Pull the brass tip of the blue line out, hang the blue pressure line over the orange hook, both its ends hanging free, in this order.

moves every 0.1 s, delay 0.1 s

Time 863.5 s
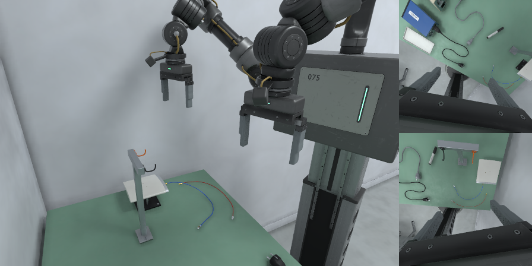C522 R481555451500600500429500570110e496474512 L537560369500600500429500570110e600462363

hold
B498500504
B492500515
B483500531
R503499500 L503499500 B475499547
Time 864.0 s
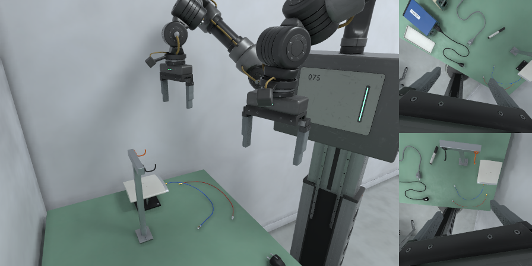C522 R482555449500600500427500568110e496474511 L540560368500600500427500568110e602462364

R505498500 B469498559
L506498500 B464498567
R502498499 B461498571
B460497574
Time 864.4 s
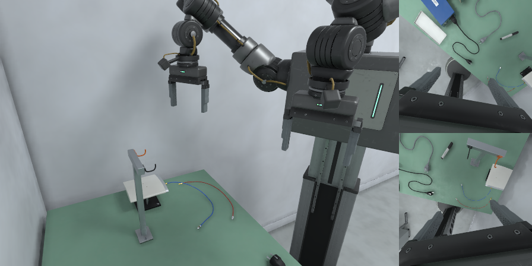C522 R494555435500600500416500555110e495474499 L565560366500600500416500555110e624462371

B462497571
B465498564
B469498555
B476499544
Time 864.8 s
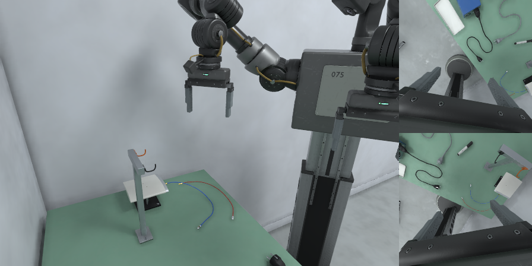C522 R509554422500600500407500536110e498474484 L593560369500600500407500536110e650462386

R499501500 L498501499 B484499530
B493499514
R497502499 L496501498
hold
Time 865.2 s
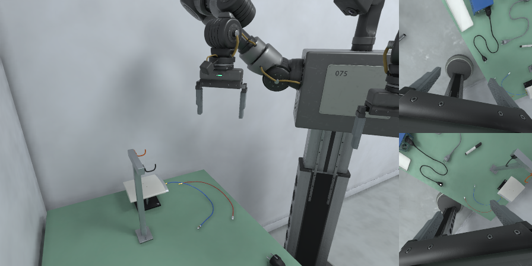C522 R515554418500600500404500529110e500474478 L603559371500600500404500529110e661462395

hold
R501499501
hold
hold
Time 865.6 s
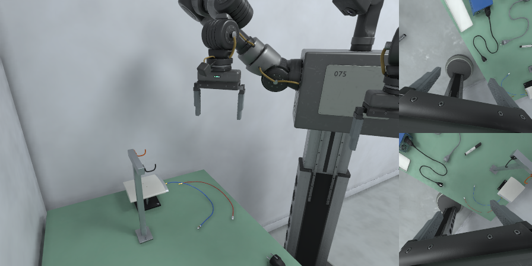C522 R514555418500600500404500529110e499474478 L602560371500600500404500529110e660462395

hold
hold
hold
hold
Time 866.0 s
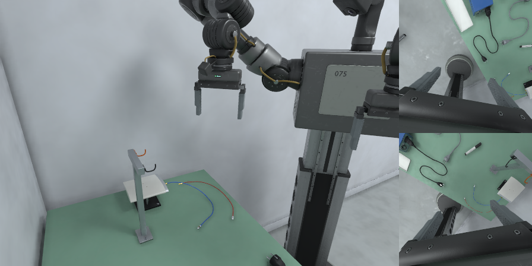C522 R514555418500600500404500529110e499474478 L602560371500600500404500529110e660462395

R497507505500502501496e500500503
R493515511501504501488e499501506
R486527519502508501500e493509508
R481536524503510502488e485520509
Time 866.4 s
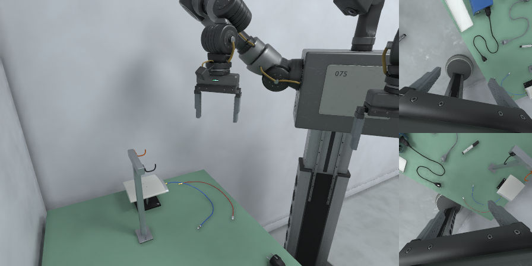C522 R512559420499600501406499533098e499474479 L602560371500600500404500529110e660462395

R477542528503511503500e484521510
R476545529503512503491e486519509
R477544530503513503500
R479544530504513503491
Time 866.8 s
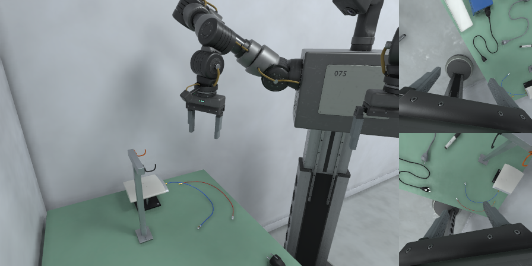C522 R503577432496600506413494548079e493482483 L602560371500600500404500529110e660462395

R479543530504512503500
R478545531503512503491e489524509
R478544532503512503500e490523511
R478542532502512503494e490527515
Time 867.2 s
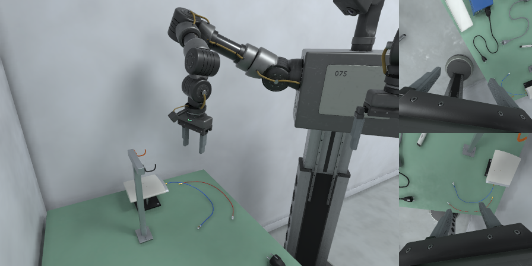C522 R494595444494599512423488562061e487494487 L602560371500600500404500529110e660462395

R479539530497511504500
R481537526491509506495e496530540
R484536524488507507500e503509534
R484534524487507507500e508491522
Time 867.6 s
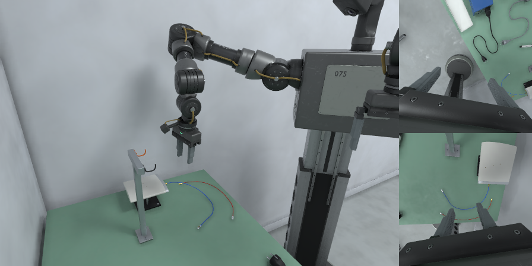C522 R485612456490599506433489574050e483506498 L602560371500600500404500529110e660462395

R482533524486507507495e508490519
R481535526484508508500e506500521
R479538529483508509495
R478539532482509509500
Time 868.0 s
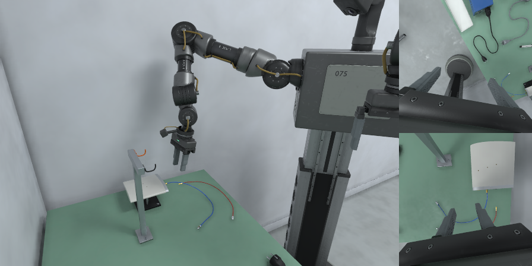C522 R479627466480597488442498582040e486505507 L602560371500600500404500529110e660462395

R477539533482509509496
R478536531484508509500
R481531527486507508500
R486523520489505507500
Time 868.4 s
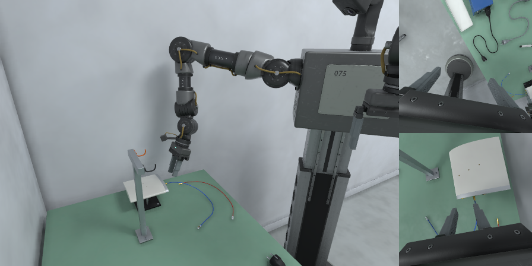C522 R470643480467590470452511587036e485516513 L602560371500600500404500529110e660462395

R491515512492503505500
R496507505
R499502501498500501497
hold
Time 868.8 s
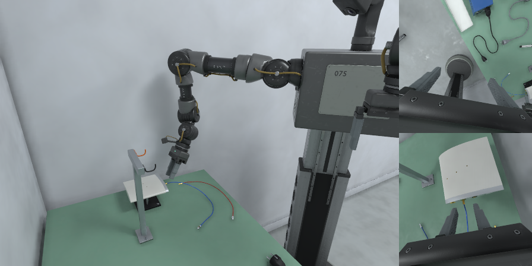C522 R466648484461585464455517588036e483527512 L602560371500600500404500529110e660462395

hold
hold
hold
R498506496500500500494
R497512492500500500489
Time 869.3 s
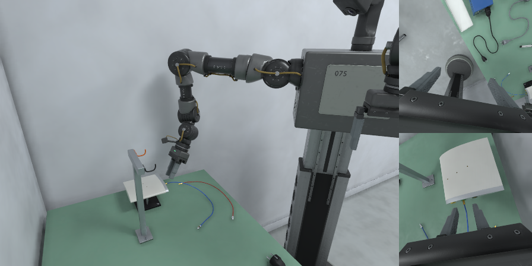C522 R466648484461585463455517587033e483527512 L602560371500600500404500529110e660462395

R496514491
R496513493500500500496
R497512495
R498510498
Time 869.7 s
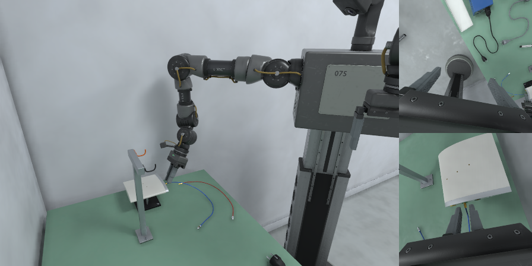C522 R465653481461585463455517587018e482532511 L602560371500600500404500529110e660462395

hold
hold
hold
R500500500500500500482
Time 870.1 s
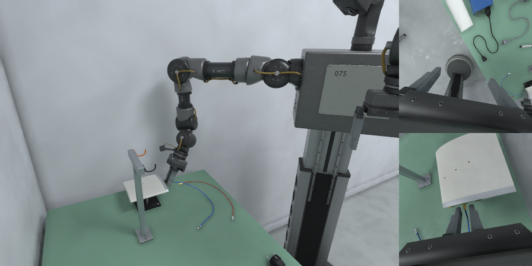C522 R464656481461585463455517587018e482535511 L602560371500600500404500529110e660462395

hold
hold
hold
hold
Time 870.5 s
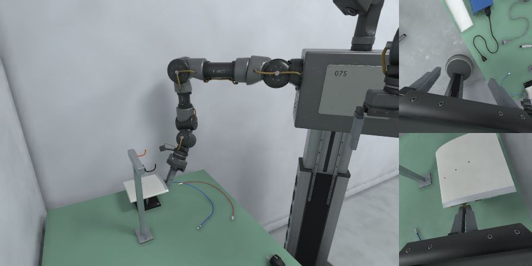C522 R464656480461585463455517587004e482535511 L602560371500600500404500529110e660462395

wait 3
R505500503
R510499505
R515499507
R516499508
hold
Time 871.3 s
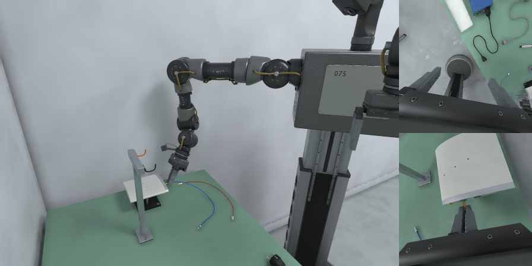C522 R467656482461585463455517587005e482535511 L602560371500600500404500529110e660462395

hold
R500501500
hold
hold
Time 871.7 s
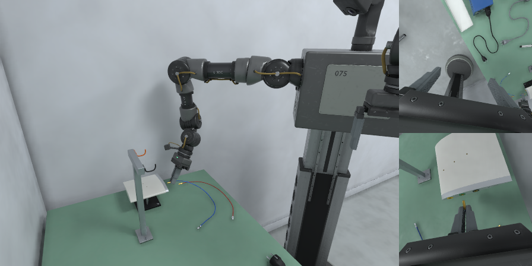C522 R469656483461585463455517587005e482535511 L602560371500600500404500529110e660462395

hold
R502493497500497503500
R502486493501494507500
R502479489501490510500
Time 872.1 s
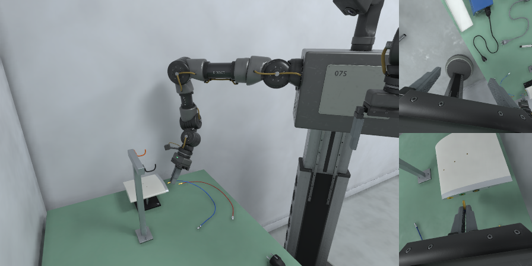C522 R469655483461584463453517587005e482535511 L602560371500600500404500529110e660462395

R502474486501487512500
R502471485501486513500
R503471485500486514500
R503471485500486514500
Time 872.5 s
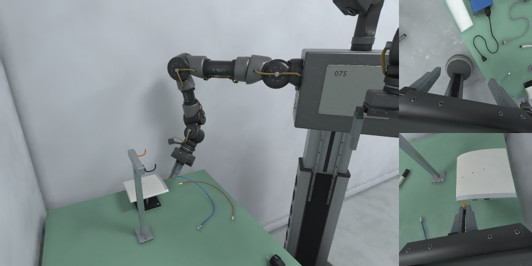C522 R470645477455578457438507578005e482531512 L602560371500600500404500529110e660462395

R503471484500486514500
R503471484501486514500
R503472484501486514500
R502472484501486513500
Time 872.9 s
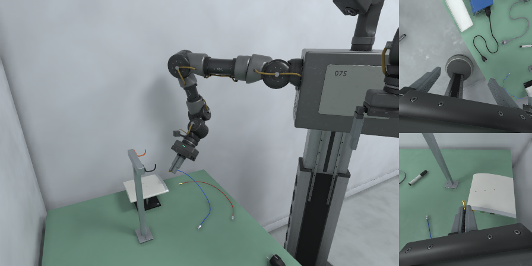C522 R471633471450569448423492564005e483528512 L602560371500600500404500529110e660462395

R502472483500486513500
R501472482500486514500
R500472482501486514500
R499472482501487515500
